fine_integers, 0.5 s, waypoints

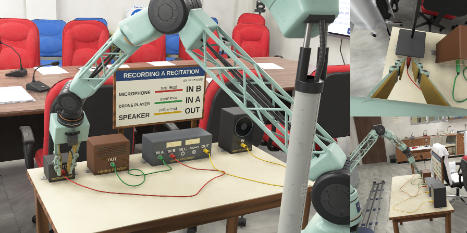R 863 521 67, 39 1 -92, 2 -100 -1, 28. Base. Camera -739 888 780, 85 -44 -29, -44 -90 5
86283,52123,6740,-30677,-278,-6314,2770,0,0,0

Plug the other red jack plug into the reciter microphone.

80058,52011,13828,-30751,-206,-6302,7930,-2,-3,1
